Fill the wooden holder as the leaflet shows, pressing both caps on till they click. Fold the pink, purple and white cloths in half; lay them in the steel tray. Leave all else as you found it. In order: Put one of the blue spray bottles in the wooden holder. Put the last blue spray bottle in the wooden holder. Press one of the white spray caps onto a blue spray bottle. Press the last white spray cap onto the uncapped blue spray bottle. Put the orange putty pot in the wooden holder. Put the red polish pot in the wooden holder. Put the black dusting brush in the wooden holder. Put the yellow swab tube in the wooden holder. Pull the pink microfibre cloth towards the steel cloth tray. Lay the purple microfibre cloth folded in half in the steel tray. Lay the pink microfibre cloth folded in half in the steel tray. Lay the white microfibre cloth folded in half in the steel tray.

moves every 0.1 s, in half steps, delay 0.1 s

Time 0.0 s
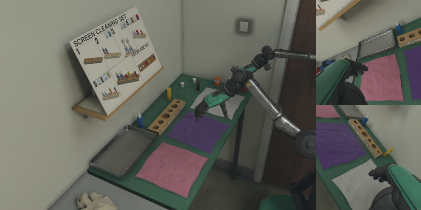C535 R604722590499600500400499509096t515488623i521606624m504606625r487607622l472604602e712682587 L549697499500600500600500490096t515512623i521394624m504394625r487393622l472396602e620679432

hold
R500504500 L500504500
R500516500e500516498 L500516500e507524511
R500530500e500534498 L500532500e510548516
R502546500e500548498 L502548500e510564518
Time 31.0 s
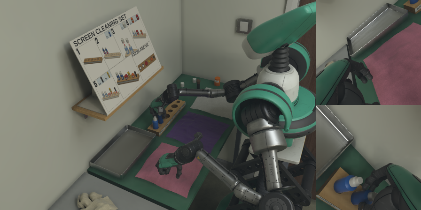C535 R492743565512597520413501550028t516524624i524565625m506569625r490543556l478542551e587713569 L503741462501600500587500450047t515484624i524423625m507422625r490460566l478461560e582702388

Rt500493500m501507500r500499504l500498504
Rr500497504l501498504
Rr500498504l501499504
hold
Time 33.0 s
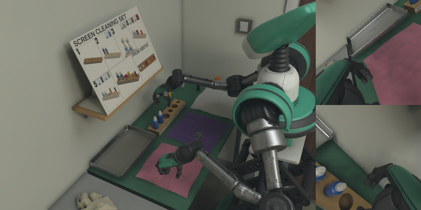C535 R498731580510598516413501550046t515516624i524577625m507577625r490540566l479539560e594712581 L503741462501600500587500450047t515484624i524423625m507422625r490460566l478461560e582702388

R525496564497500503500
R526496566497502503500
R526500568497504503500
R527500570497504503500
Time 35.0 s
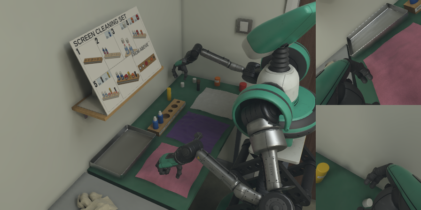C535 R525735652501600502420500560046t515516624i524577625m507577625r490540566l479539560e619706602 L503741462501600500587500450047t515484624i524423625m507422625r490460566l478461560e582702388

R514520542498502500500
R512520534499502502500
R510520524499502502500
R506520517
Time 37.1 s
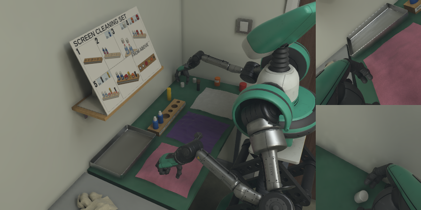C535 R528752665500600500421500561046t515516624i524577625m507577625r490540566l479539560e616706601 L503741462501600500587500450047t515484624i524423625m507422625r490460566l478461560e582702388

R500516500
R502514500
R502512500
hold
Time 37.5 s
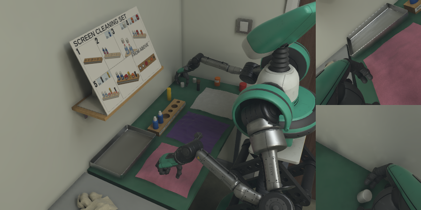C535 R528756665500600500421500561046t515516624i524577625m507577625r490540566l479539560e615707601 L503741462501600500587500450047t515484624i524423625m507422625r490460566l478461560e582702388

hold
hold
Rt500505500i500495500m500496500
hold
Ri500495500m500496500
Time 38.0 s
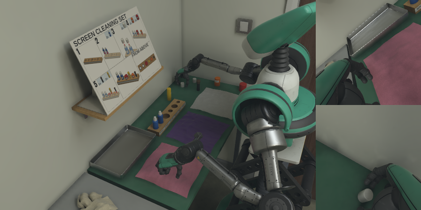C535 R528756665500600500421500561042t515518624i524575625m507576625r490540566l479539560e615707601 L503741462501600500587500450047t515484624i524423625m507422625r490460566l478461560e582702388

Rt499504500i500495500m500496500
Rt499504500i500495500m500496500
Ri500495500m500496500
Rt500504500i500495500m500496500
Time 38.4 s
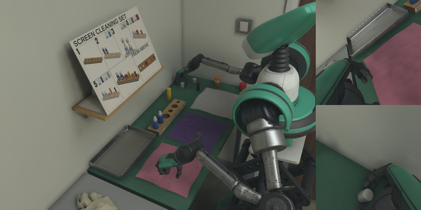C535 R528756666500600500421500561032t515523624i524569625m506570625r490540566l479539560e615707601 L503741462501600500587500450047t515484624i524423625m507422625r490460566l478461560e582702388

Rt500504500i500495500m500496500
Rt500504500i500495500m500496500
Rt500504500i500495500m500496501
Rt500504500i500495500m500496501
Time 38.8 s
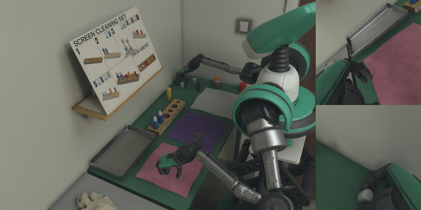C535 R528756666500600500421500561022t515527624i524563625m506566625r490540566l479539560e615707601 L503741462501600500587500450047t515484624i524423625m507422625r490460566l478461560e582702388

Rt500499500i500499500m500495500
Rt500499500m500494500
Rm500494500
Rt501508499i499496499m500498499
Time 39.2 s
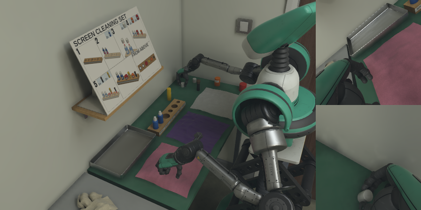C535 R528756666500600500421500561020t515526625i524562626m507561626r490540566l479539560e615707601 L503741462501600500587500450047t515484624i524423625m507422625r490460566l478461560e582702388

Rt502519495i498491497m499494496r500500497l500501498
Rt502523493i498489497m499493496l501500497
Rt502524492i498488496m499490495r500500497l501501497
Rt502524491i498487495m500489495r500500497l501501497
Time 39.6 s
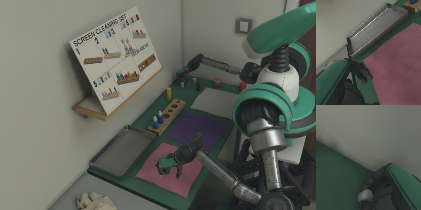C535 R528756666500600500421500561016t515529624i524560626m506560625r490540563l479539558e615707601 L503741462501600500587500450047t515484624i524423625m507422625r490460566l478461560e582702388

Rt502523492r500500497
Rl500500498
Rr500501497l500500498
hold
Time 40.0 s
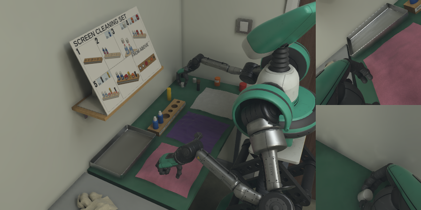C535 R528756666500600500421500561015t515530624i524560625m507560625r490540561l479540555e615707601 L503741462501600500587500450047t515484624i524423625m507422625r490460566l478461560e582702388

Rr500501497l500501498
hold
R500496500
R500490500t501523492r500501498l500501498
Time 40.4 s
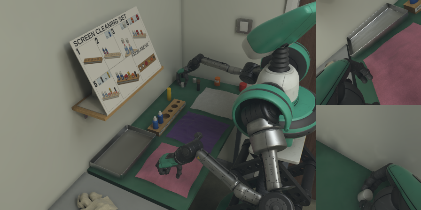C535 R528756665500600500421500561015t515530624i524560625m507560625r490541557l478541552e615707601 L503741462501600500587500450047t515484624i524423625m507422625r490460566l478461560e582702388

R500482500
R500478500
R500478498
R500476498
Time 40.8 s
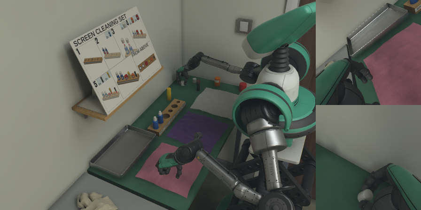C535 R528753665500600500421500561015t514530624i524560625m507560625r490542556l478542551e616707601 L503741462501600500587500450047t515484624i524423625m507422625r490460566l478461560e582702388

R501474496
R501472496
R501472496
R503470495
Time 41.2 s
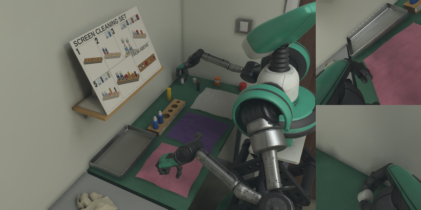C535 R528747665500600500421500561015t514530624i524560625m507560625r490542556l478542551e617706602 L503741462501600500587500450047t515484624i524423625m507422625r490460566l478461560e582702388

R502470489498498500500
R498470482
R496468474500496498500
R494466466
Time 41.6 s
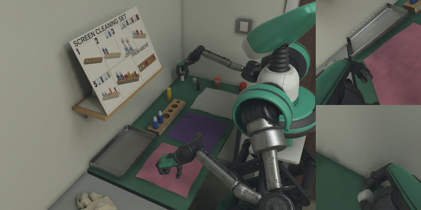C535 R528741662500600500421500561015t514530624i524560625m507560625r490542556l478542551e618706603 L503741462501600500587500450047t515484624i524423625m507422625r490460566l478461560e582702388

R493466461500496500500
R491468453
R488470449498496500500t503523492r499501500
R485474446t503525491i497487495
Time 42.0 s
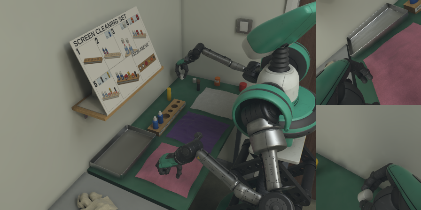C535 R526734652500600500419500558015t515530624i524560625m507560625r490542556l478542551e620707602 L503741462501600500587500450047t515484624i524423625m507422625r490460566l478461560e582702388

R485480444500496498500t503524492
R484486442500494500500
R482488441500494500500
R479488437498494500500
